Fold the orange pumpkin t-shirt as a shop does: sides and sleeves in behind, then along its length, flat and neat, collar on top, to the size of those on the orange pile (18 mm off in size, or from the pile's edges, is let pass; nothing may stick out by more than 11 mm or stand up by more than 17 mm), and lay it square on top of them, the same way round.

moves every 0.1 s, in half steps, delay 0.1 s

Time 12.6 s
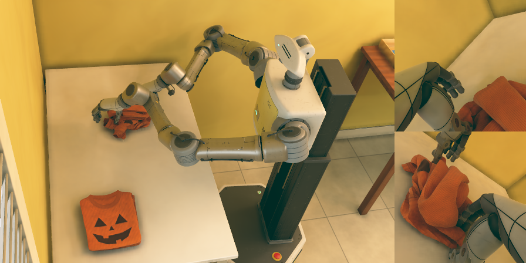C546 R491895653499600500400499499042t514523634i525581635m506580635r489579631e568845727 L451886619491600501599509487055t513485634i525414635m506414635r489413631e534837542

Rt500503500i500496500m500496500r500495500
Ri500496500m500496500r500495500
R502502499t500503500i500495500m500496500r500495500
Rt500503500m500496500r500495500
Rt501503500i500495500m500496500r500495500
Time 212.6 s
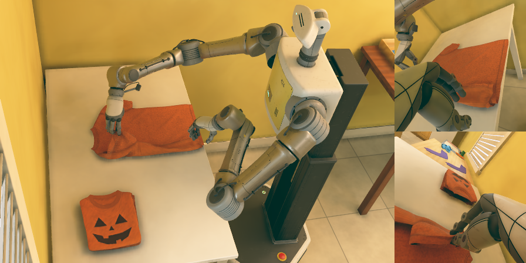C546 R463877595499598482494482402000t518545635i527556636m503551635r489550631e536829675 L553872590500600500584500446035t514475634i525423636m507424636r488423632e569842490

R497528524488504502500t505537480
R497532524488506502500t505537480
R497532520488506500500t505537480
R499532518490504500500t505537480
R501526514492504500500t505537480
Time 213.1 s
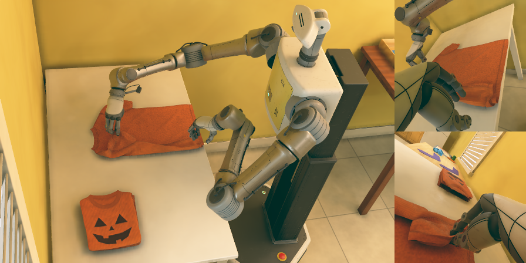C546 R462885601497596471490471405000t518545635i527556636m503551635r489550631e541835677 L553872590500600500584500446035t514475634i525423636m507424636r488423632e569842490

R500520510494502502500t505537480
R500512504496502502500t505537480
Rt505537480
Rt505537480
R504496500500500500500t505537480
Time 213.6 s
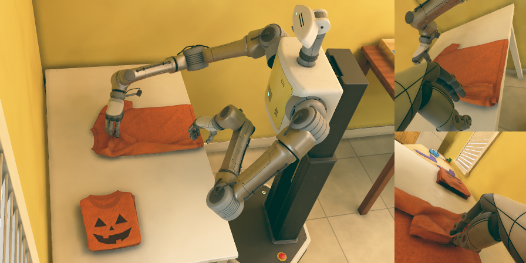C546 R461890603495594467488466407000t518545635i527556636m503551635r489550631e543838677 L553872590500600500584500446035t514475634i525423636m507424636r488423632e569842490

Rt505537480
R502498502t505537480 L502500504t501497500i500504500m500504500r500504500
R502498502t505537480 L500500512t501493499i500506499m500502499
R504500504498502500500t505537480 L497500520t500498500i500503500m500501500r500502500
R504500508t505537480 L495500528t500497499i500503499m500502499r500501500
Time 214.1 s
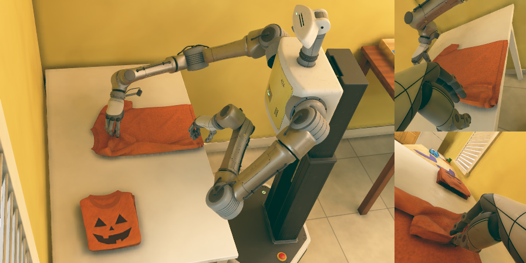C546 R461890603495594466488466407000t518545635i527556636m503551635r489550631e543838677 L553872592500600500584500446028t515471634i525428635m507426635r488426632e568843492

R504500510496502500500t505537480 L495504532t500491498i499506498m500504499
R504498508496502500500t505537480 L497504532t499500500i500501500m499500500
R506500508496504500500t505537480 L497506530i500497501m500499501
R506500508t505537480 L497508530m500499501
R506502508498502500500t505537480 L497510528500498500500
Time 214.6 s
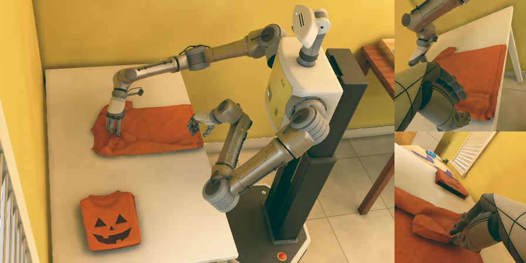C546 R462891606494593464485463408000t518546635i527556636m503551635r489550631e545839679 L551873600500600500584500446026t515470634i525429635m506427635r488427632e566845500

R506500508498502500500t505537480 L499510526500494502500e495506528
R506502508500504500500t505537480 L501514526502492504500
R506502506500504500500t505537480 L501518526502492504500
R506502506t505537480 L501520522502494502500
R506500506500502500500t505537480 L501520518502494502500
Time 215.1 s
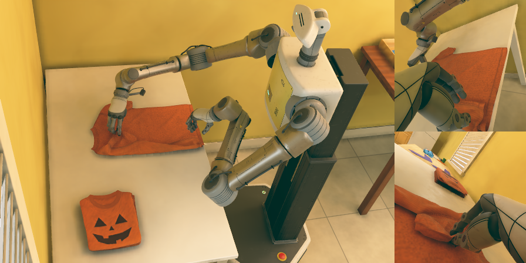C546 R463892608494593463483462409000t518546635i527556636m503551635r489550631e547840681 L550877607499600500587501451027t515471634i525427636m506427635r488427632e565848508

R506500504t505537480 L501520514502494502500
R506500502500502500500t505537480 L502516510502496502500
Rt505537480 L502508506
Rt505537480 L502502502
Rt505537480
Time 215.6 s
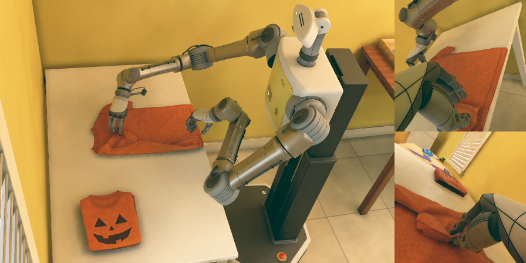C546 R464893609493593463482462409000t518546635i527556636m503551635r489550631e548841683 L550882611498600502589503454027t515471634i525427636m506427635r488427632e568851512

Rt505537480
Rt505537480
Rt505537480
Rt505537480
Rt505537480 L500498498
R502496496t505537480
Rt505537480
Rt505537480
Rt505537480
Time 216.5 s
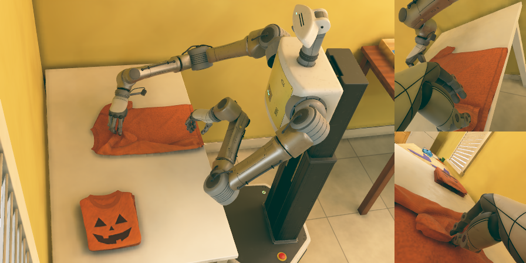C546 R463892608493593463482462409000t518546635i527556636m503551635r489550631e548841683 L550882611498600502589503454027t515471634i525427636m506427635r488427632e567851512

Rt505537480
Rt505537480 L502500498500504500500
Rt505537480 L500500500500512500500
Rt505537480 L498502500498522500500
Rt505537480 L498504500498530498500e475466475
Rt505537480 L498508500498534496500
Rt505537480 L496512500498534496500
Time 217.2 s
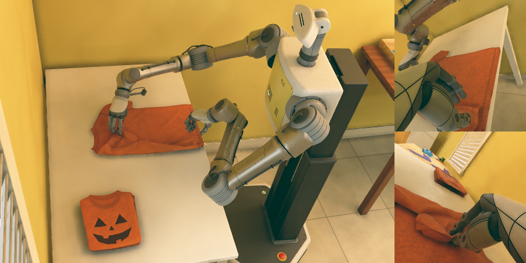C546 R463892609493593463482462409000t518546635i527556636m503551635r489550631e548841683 L549882611498600501581502442027t515471634i525427636m506427635r488427632e565847508

Rt505537480 L498516500498534498500
Rt505537480 L500518500498536498500
Rt505537480 L500518500498534498500
Rt505537480 L500520500498530496500
Rt505537480 L500524500500520498500
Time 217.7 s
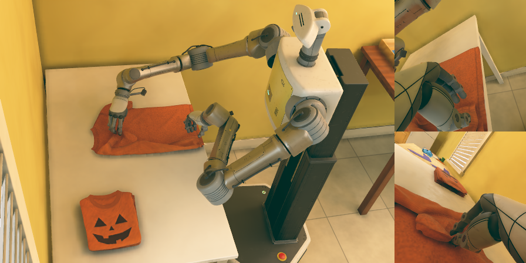C546 R463892609493593463482462409000t518546635i527556636m503551635r489550631e548841683 L549887611500600498559498419027t515471634i525427636m506427635r488427632e559839503

Rt505537480 L502530500
Rt505537480 L502528500e506508500
Rt505537480 L504522500
Rt505537480 L502514500500500500500
Rt505537480
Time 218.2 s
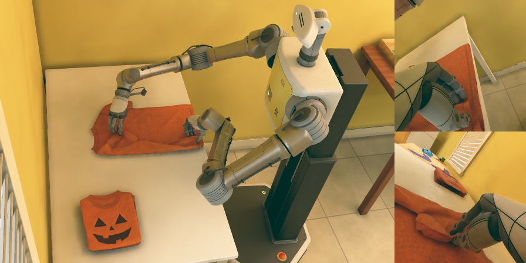C546 R463892609493593463482462409000t518546635i527556636m503551635r489550631e548841683 L548894612501600497551497414027t515471634i525427636m506427635r488427632e559839503

Rt505537480
Rt505537480 L502498498t500501501
Rt505537480 Lt500500501i500502500m500501500r500502500
Rt505537480 Lt501496500i500505500m500504500r500505500
Rt505537480 Lt501494500i500506500m500505500r500506500
Rt505537480 Li500506500m500505500r500506500
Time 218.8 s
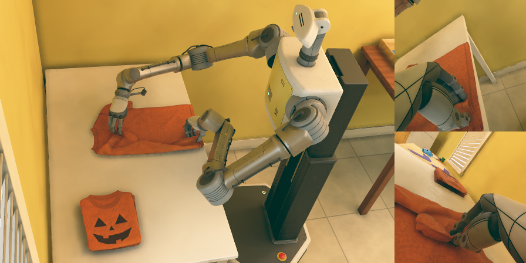C546 R463892609493593463482462409000t518546635i527556636m503551635r489550631e548841683 L548895612501600497551497414023t515470634i525430636m506430635r488430632e560839503

Rt505537480 Lt501495500i500506500m500505500r500506500
Rt505537480 Lt501495500i500506500m500505500r500506500
Rt505537480 Lt501495500i500507500m500505500r500506500
Rt505537480 Lt501495500i500507499m500505500r500506499
Rt505537480 Lt501494500i500508499m500505500r500506499
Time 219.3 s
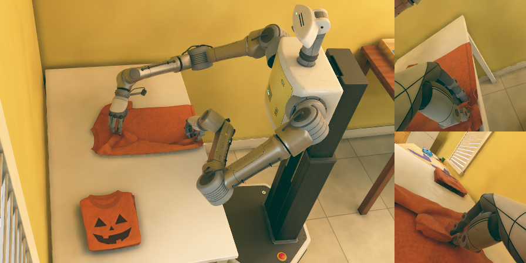C546 R463892609493593463482462409000t518546635i527556636m503551635r489550631e548841683 L548895612501600497551497414008t516463635i525439636m506438636r488439632e560839503

Rt505537480 Lt501494500i500507499m500506500r500506500
Rt505537480 Lt501493499i500506499m500506499
Rt505537480 Lt501492499i499505499m500506499r500505500
Rt505537480 Lt501496499m500507499
Rt505537480 Lt501492498m500502499
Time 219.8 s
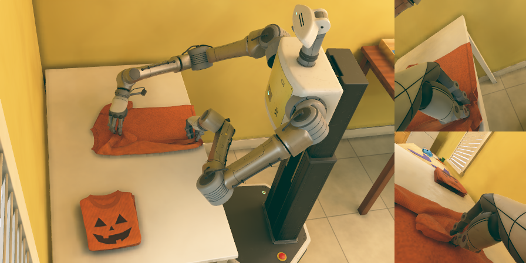C546 R463892609493593463482462409000t518546635i527556636m503551635r489550631e548841683 L548895612501600497551497414001t516461636i526445636m507443636r488447632e560839503

Rt505537480 Lt503476491i497512495m499507496
Rt505537480 Lt505463484i495519492m499510494
Rt505537480 Lt506456478i493523489m499513493
Rt505537480 Lt506457478
Rt505537480 Lt506457478
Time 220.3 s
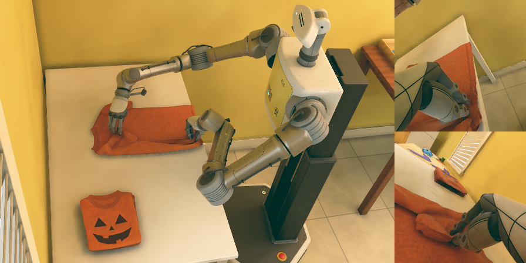C546 R463892608493593463482462409000t518546635i527556636m503551635r489550631e548841683 L548895612501600497551497414000t517459636i526447635m507445636r488449631e560839503

Rt505537480 Lt506457478i493522489
Rt505537480 Lt506457478
Rt505537480 Lt506457478
Rt505537480 Lt506458478
Rt505537480 Lt506458478
Rt505537480 Lt506458478
Rt505537480 Lt506458478
Rt505537480 Lt506458478
Rt505537480 Lt506458478
Rt505537480 Lt506458478
Rt505537480 Lt506458478
Rt505537480 Lt506458478
Rt505537480 Lt506458478
Rt505537480 L502494500498504498500t506458478
Rt505537480 L504488500494508496500t506458478
Rt505537480 L508486502488514492500t506458478
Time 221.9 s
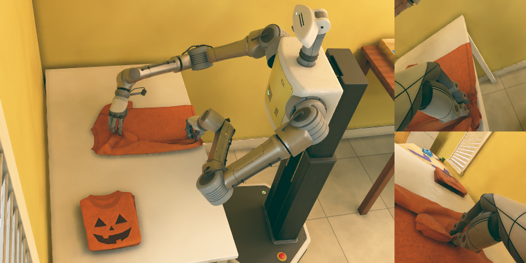C546 R463892608493593463482462409000t518546635i527556636m503551635r489550631e548841683 L548895612501600497550496414000t517459635i526445636m507445636r488449631e559838503

Rt505537480 L512486504482520491500t506458478
Rt505537480 L516490503482520491500t506458478
Rt505537480 L518496501484518493500t506458478
Rt505537480 L518500501488516494500t506458478
Rt505537480 L514500499490512496500t506458478
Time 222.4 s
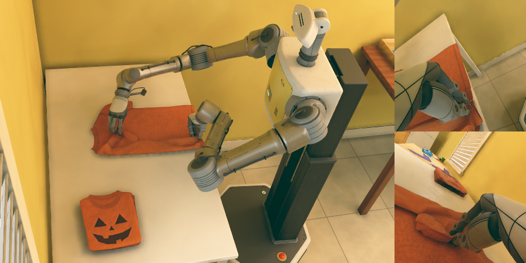C546 R463892609493593463482462409000t518546635i527556636m503551635r489550631e548841683 L552892612507598482535481408000t517458635i526445636m507445636r488449631e550828510

Rt505537480 L510500500494508498500t506458478
Rt505537480 Lt506458478
Rt505537480 Lt506458478
Rt505537480 Lt506458478
Rt505537480 Lt506458478
R502498500t504531484i493480491m503493495r500504501 Lt504465483i495518491m499509495r500497500
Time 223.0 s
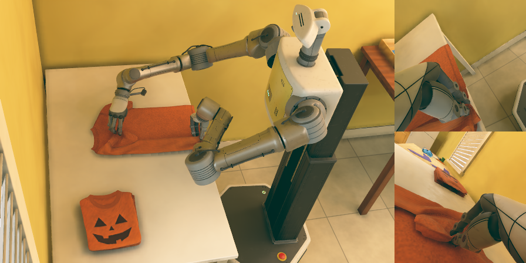C546 R463892609493593463482462409000t518546635i527556636m503551635r489550631e548841683 L553893612507597477529476407000t517458635i526445636m507445636r488449631e547825513

R504498502t501511494i497498499m503504499r500510501 L502498500t501485493i498504497m500498498r500492500
Rt498491499i498510499m503514500r500518500 L502496502t499505498i499490500m500488499r500488500
Rt498485501i499513500m502516501 Lt498511499i499489499m500487500r500485501
R502496502t497482501i499516499m502515500r500511500 Lt498514500i499486499m500487500r500488500
Rt498490500i499507499m501507500 L502498500t498509501i500491500m500495501r500493500
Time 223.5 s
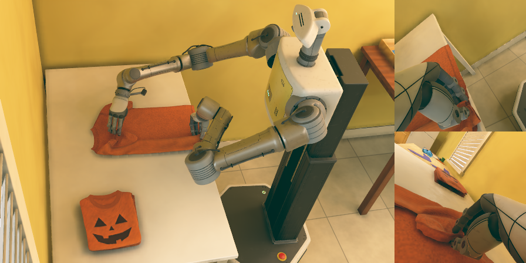C546 R464892609493593463482462409014t516537634i525567636m506566635r489567631e549841683 L553892613507597477529476407014t516464634i525435635m507433635r488434632e547825513

Rt500498500i499500499m500501500r500502500 L502496502t500502500i500497500
R504498502 Lt500499500
Lm500501500
hold
hold
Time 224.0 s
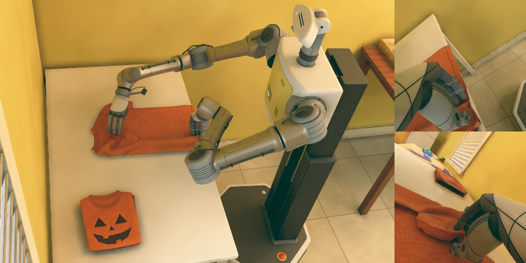C546 R464892610493593463482462409022t515532634i524570635m507569635r488570631e549841683 L553892613507597477529476407022t515468634i524430635m507430636r488430631e547825514

R502482502506500500500t500498500i500502500m500502500r500502500e490484508 L502484500504498500500t500503500i500498500m500497499r500497500
R502464506510498500500t499495500i500505500m500506500r500505500 L502468504510498502500t499504500i500496500m500496500r500496500
R501452514514496499500m500505500r500505500 L504458508514498505500
R497452520518494497500 L507454514516496505500
R493458528518494497500 L507460520512496504500
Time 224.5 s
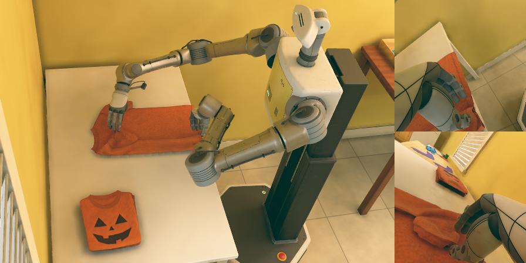C546 R464886612494595470483470406031t515527634i524574635m507574635r488575631e547837687 L553886615505599484531484406030t515472634i525426635m507427635r488426631e548825512

R489468534514494499500 L505468526508496504500
R490478540512494500500 L503472534508498504500
R486480547512494498500 L504474540508498502500
R482482551514496497500 L504478546506496502500
R478482555514494499500 L504480552506496504500e494500546
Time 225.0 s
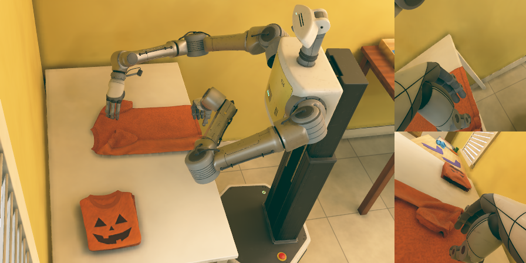C546 R460879624497598482488482402032t515527634i524575635m507575635r488575631e543828690 L554878624504600492534492406030t515472634i525426635m507426635r488426631e547826515

R474486561512494500500 L504482558506496504500
R473488565512496500500 L504486562508496504500
R473492565512496498500 L502490562
R474494561512496498500 L502492558506498502500
R478494547510496500500 L504494548506498502500
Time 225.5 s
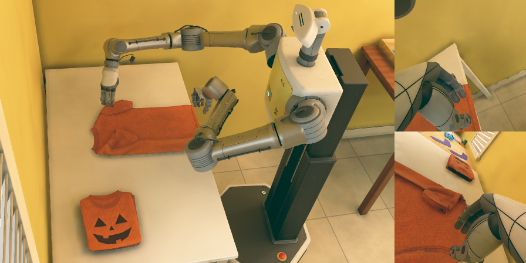C546 R452877641499600492492492401032t515527634i524575635m507575635r488575631e537820688 L554874640501600497537497407030t515472634i525426635m507426635r488426631e547827529

R483494535 L503496536
R493494518504498500500 L503496520
L502498506502500502500
hold
hold
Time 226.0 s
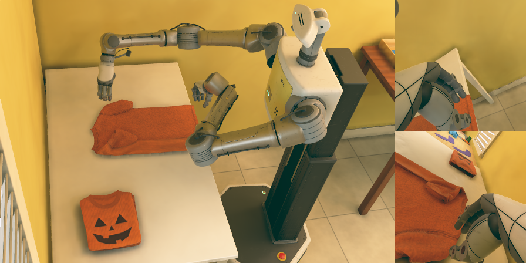C546 R449877648500600496494496400032t515527634i524575635m507575635r488575631e533815684 L554874647500600500538500408030t515472634i525426635m507426635r488426631e548828536

R504500502 L494500506
R506502504 L485502517500502500500
R506506506 L473506527500506500500
R506508508 L465510533500508500500
R508512508 L465514533500508500500
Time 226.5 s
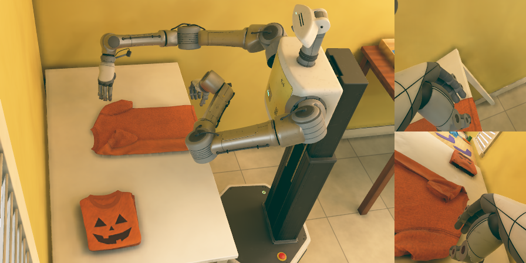C546 R449878649500600496494496400032t515527634i524575635m507575635r488575631e533815684 L550875651501600500535499407030t515472634i525426635m507426635r488426631e547827539

R508514506 L469518531500508500500
R508518506502498502500 L475522527500508502500e495484528
R508520504 L481524523500508502500e491474526
R506522504 L487526517500508502500e489468522
R504522502 L490526512500508500500e489466520
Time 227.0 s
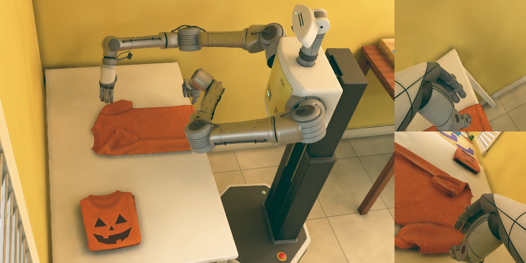C546 R450883651499600497495497400032t515527634i524575635m507575635r488575631e534818684 L542881659501600498528498404030t515472634i525426635m507426635r488426631e546823547

R506526500 L494530506e493476518
R506528500 L496534504e503496514
R506530498 L498538502e508512512
R504528498 L500538502e512522510
R506524498 L502530500
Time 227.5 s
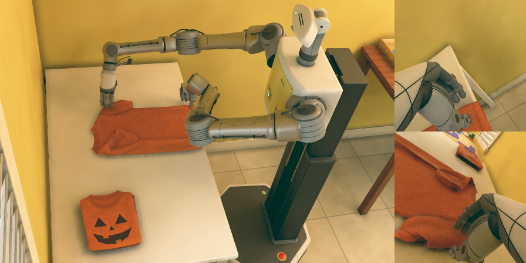C546 R450891652499600497495497400032t515527634i524575635m507575635r488575631e533819679 L541891661501600498526498403030t515472634i525426635m507426635r488426631e545819551

R506516498 L502520498
L502510498
R506498498
hold
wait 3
R508494498
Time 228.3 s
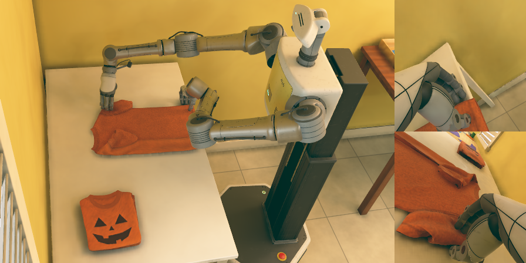C546 R450895652499600497495497400032t515527634i524575635m507575635r488575631e532820675 L540895661501600498526498403030t515472634i525426635m507426635r488426631e547822552

hold
R508494498
hold
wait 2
R508498498 L502500498
R508500498 L502504498
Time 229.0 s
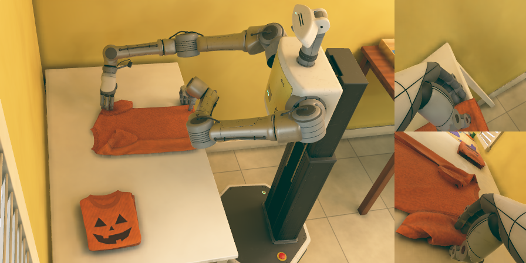C546 R451895652499600497495497400032t515527634i524575635m507575635r488575631e532820676 L540895661501600498526498403030t515472634i525426635m507426635r488426631e547822552

R506500498
hold
hold
hold
R506498498
hold
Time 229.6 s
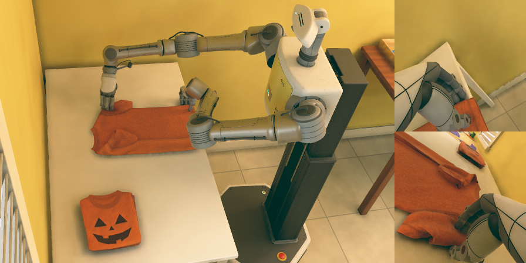C546 R451895652499600497495497400032t515527634i524575635m507575635r488575631e532820676 L540896661501600498526498403030t515472634i525426635m507426635r488426631e547823552

Lt500500501
hold
Ri501500500
Rt501504500i500497500m500497500r500496500 Lt501497500i500503500m500504500r500504500
Rt501506500i500496500m500495500r500495500 Lt501494500i500504500m500505500r500505500
Ri500496500r500495500 Lt501494500m500506500r500505500
